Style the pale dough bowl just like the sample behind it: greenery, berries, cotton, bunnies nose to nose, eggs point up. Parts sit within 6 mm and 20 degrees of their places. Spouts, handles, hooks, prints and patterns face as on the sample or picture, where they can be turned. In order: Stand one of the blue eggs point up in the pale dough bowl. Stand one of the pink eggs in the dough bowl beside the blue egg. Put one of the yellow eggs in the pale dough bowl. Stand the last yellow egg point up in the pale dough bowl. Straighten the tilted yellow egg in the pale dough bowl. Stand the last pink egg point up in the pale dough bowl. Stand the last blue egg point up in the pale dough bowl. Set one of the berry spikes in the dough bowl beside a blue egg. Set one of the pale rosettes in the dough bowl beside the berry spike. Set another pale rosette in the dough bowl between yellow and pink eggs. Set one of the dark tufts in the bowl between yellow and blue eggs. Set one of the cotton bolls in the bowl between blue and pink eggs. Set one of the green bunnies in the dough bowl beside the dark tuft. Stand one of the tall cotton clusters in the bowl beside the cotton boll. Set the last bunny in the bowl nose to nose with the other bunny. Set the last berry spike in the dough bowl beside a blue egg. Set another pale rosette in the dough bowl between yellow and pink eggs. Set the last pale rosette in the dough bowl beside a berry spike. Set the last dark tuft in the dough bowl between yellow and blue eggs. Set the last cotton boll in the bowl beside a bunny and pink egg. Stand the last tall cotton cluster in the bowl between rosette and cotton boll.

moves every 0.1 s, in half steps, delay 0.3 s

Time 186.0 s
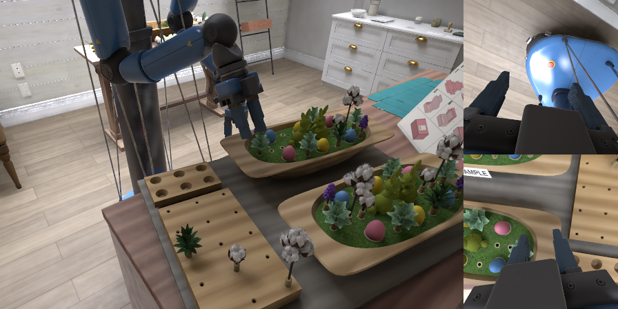C534 R513592402535587465429500430038e426571455 L507668528500600500441500419094e452564565

R454510413500492500500
R454510413500492500500
R453512414498490501500
R453512414498490501500
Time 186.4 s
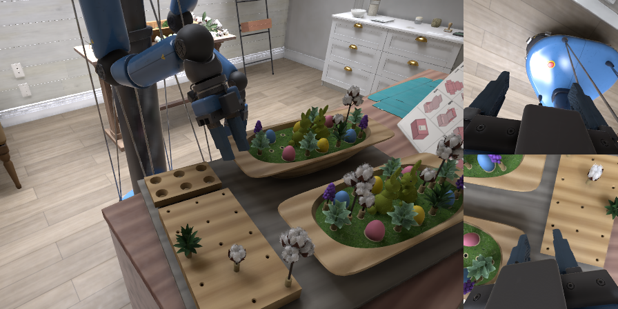C534 R503593383538587467434500425038e425571452 L507668528500600500441500419094e452564565

R454514413498492501500
R455516415500492500500
R458518420500492500500
R463520431498494501500
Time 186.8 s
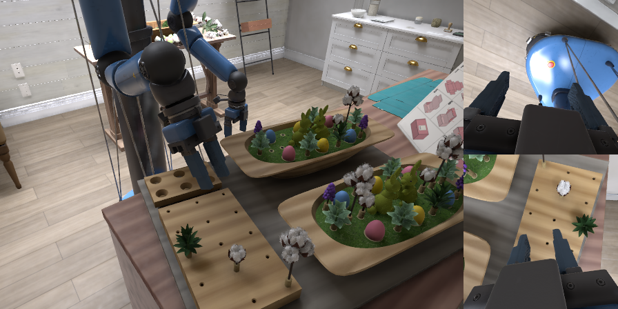C534 R493596363540587470440500420038e427570446 L507667528500600500441500419094e452564565

R474520453498496501500
R485516474
R495508489
hold
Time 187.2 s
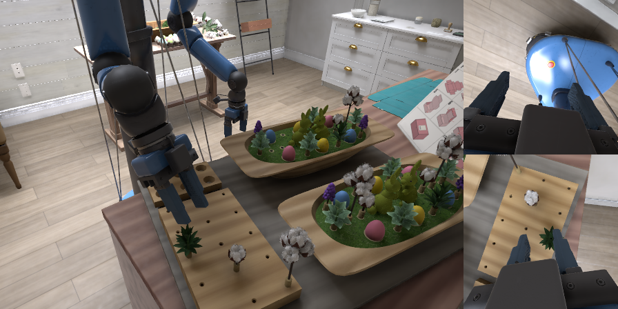C534 R484601347542587472444500417038e429568436 L507667528500600500441500419094e452564565

hold
hold
hold
R499512503501496502497
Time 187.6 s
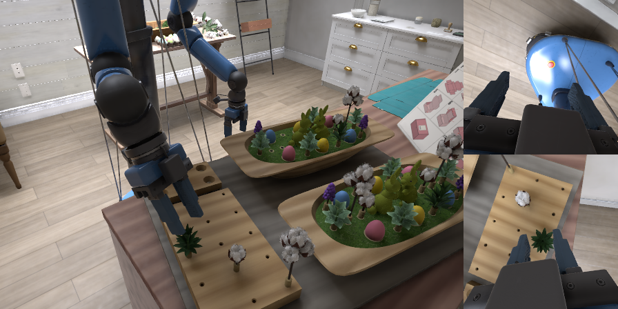C534 R483602345542587472445500417038e429568434 L507668528500600500441500419094e452564565

R499524503503492501500
R501528502502492499500
R501526502500494500500
R501516502500496500497
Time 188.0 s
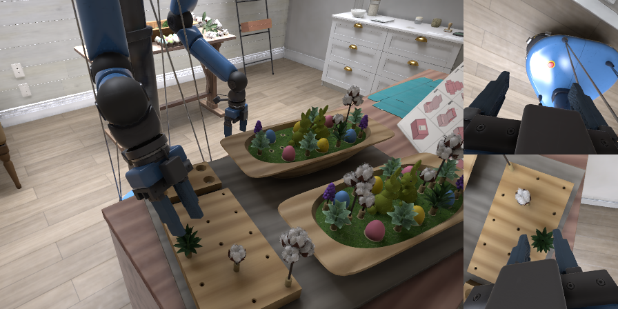C534 R483604345542587473446500416038e429568434 L507667528500600500441500419094e452564565

R500504500
hold
R500500500500500500497
hold
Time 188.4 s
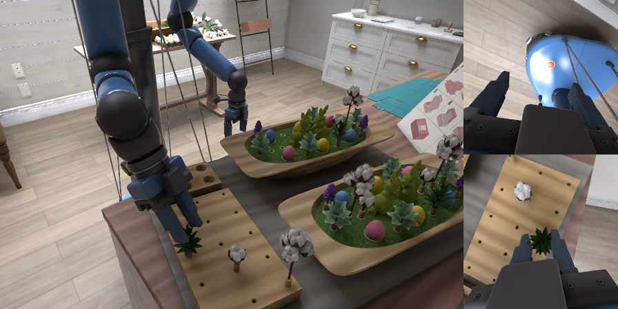C534 R483609345543587476450501414032e429568433 L507667528500600500441500419094e452564565

R500498500500500500497
hold
R498500501500500500497
hold
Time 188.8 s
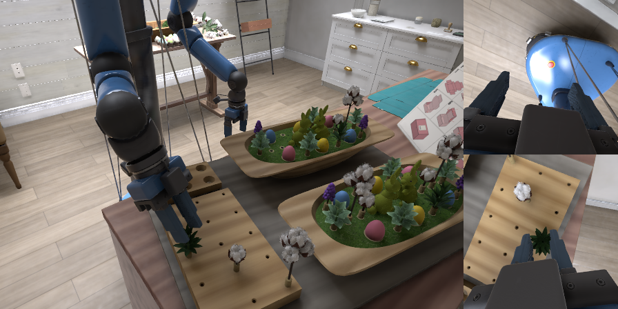C534 R483609345543587476450501414026e429568433 L507667528500600500441500419094e452564565

R500500500500500500497
hold
hold
hold
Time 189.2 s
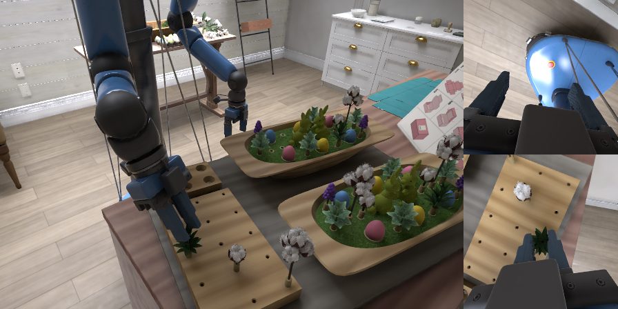C534 R483609345543587476450501414023e429568433 L507667528500600500441500419094e452564565

R500488500498500501500
R500472500
R502454504
R506438508
R518428527499502498500
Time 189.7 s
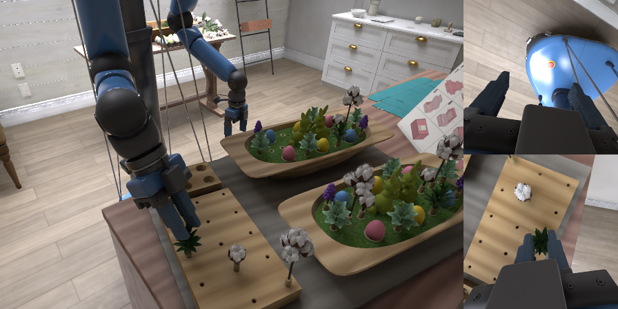C534 R483607345543587475450500414023e429568433 L507668528500600500441500419094e452564565

R528428546
R537438564
R545448576
R547458581
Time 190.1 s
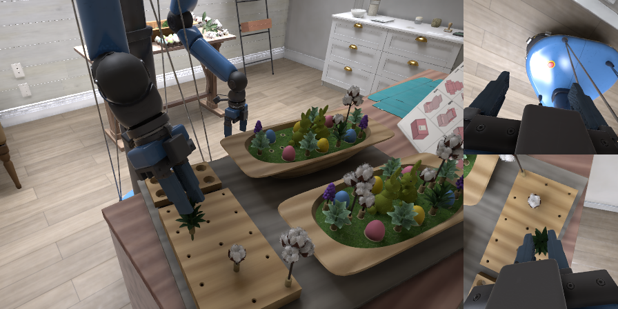C534 R486593349543586474449500414023e430567433 L507667528500600500441500419094e452564565

R548466583500502500500
R551470584
R550474587
R550478587502500499500
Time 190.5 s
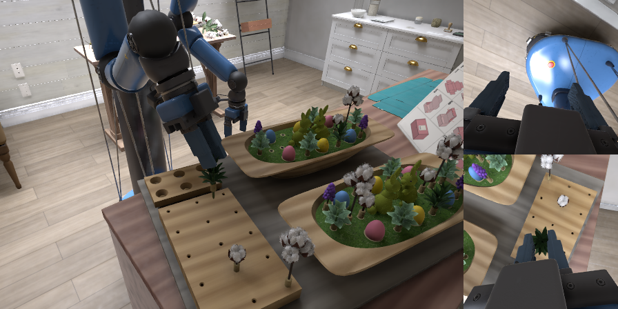C534 R495582366543586474448499414023e431569439 L507668528500600500441500419094e452564565

R552480586502502499500
R552482586
R551484589
R551488589
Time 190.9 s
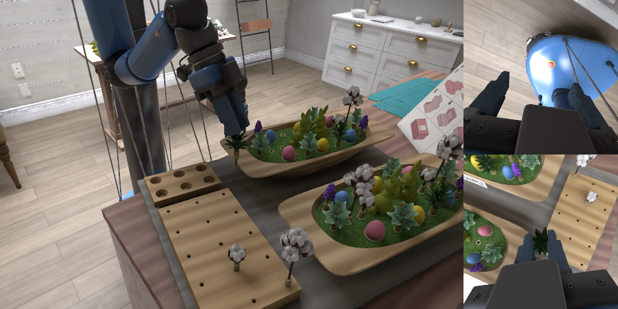C534 R506577385542587473447499415023e432570445 L507667528500600500441500419094e452564565

R553490588500502500500
R553492588
R551496589
R551502589502500499500
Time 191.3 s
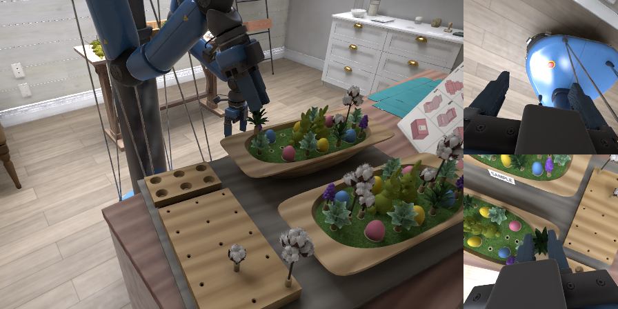C534 R518573405542586473446499416023e435570449 L507667528500600500441500419094e452564565

R551510589
R549522585502502499500
R547534580
R539550563
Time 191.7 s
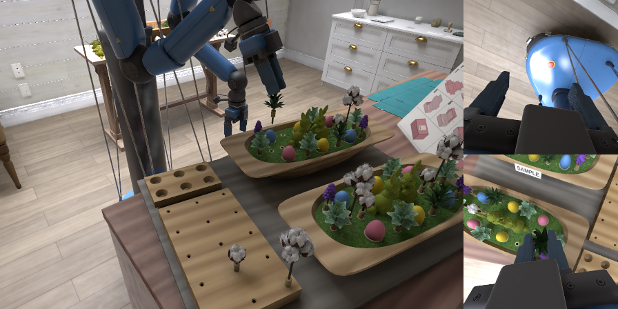C534 R529573424542587472445499416023e440569453 L507668528500600500441500419094e452564565

R527560545
R513552522
R504534507
R498516501
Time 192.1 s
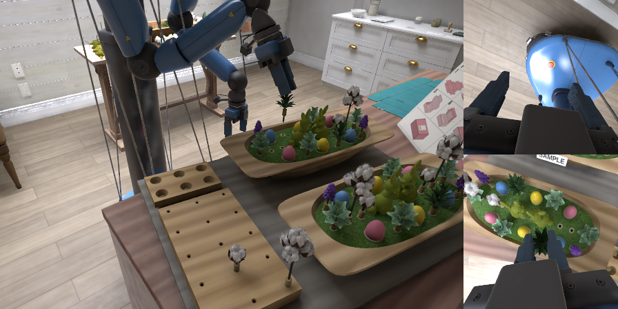C534 R539582440541587472444499417023e444568457 L507668528500600500441500419094e452564565

hold
R500500500
hold
hold
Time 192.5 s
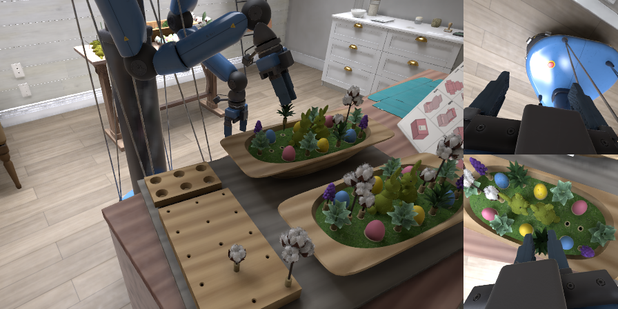C534 R540589442542587472445500417023e442569458 L507667528500600500441500419094e452564565

R500506500
R500514500
R500520500
R500524500
R500526500
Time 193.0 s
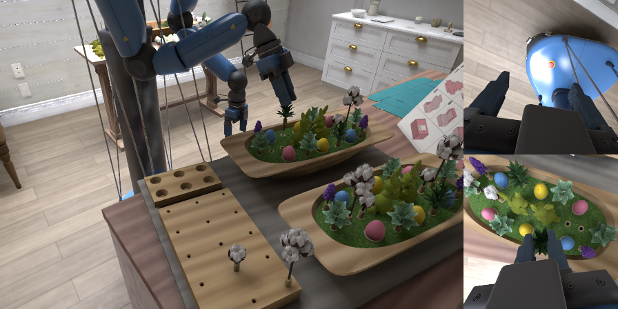C534 R540590442542587472445500417023e441569458 L507668528500600500441500419094e452564565

R500526500
R500520500
R500514500500500500516
R500506500
